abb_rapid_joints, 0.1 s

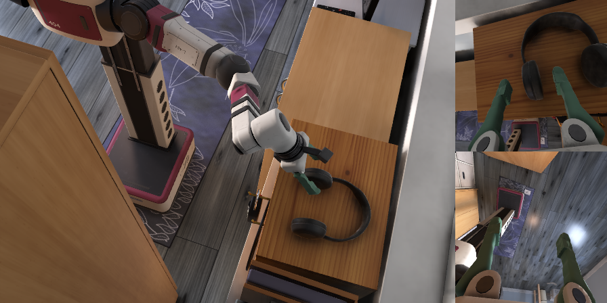R joints 13 133 119 -45 82 -155, 271 -287 432, 0 0 -100, 0 -100 0, 100. L joints 27 83 64 39 -100 -112, 318 749 377, -7 57 -82, 99 12 0, 76. Torso joints 931. Camera 791 679 1374, -41 -13 -90, -32 95 1
T_ROB_R: MoveAbsJ [13.1,133.4,119.2,-45.3,81.9,-155.2], vmax, fine, tool0;
T_ROB_R: g_MoveTo 100.0;
T_ROB_L: MoveAbsJ [26.8,82.8,63.6,39.0,-99.6,-112.1], vmax, fine, tool0;
T_ROB_L: g_MoveTo 75.7;
Set_torso [931.5];

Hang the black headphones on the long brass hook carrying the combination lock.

T_ROB_R: MoveAbsJ [13.1,133.3,119.1,-45.4,82.0,-155.3], vmax, fine, tool0;
T_ROB_L: MoveAbsJ [26.5,81.0,60.4,37.2,-96.3,-113.3], vmax, fine, tool0;
T_ROB_L: g_MoveTo 65.7;
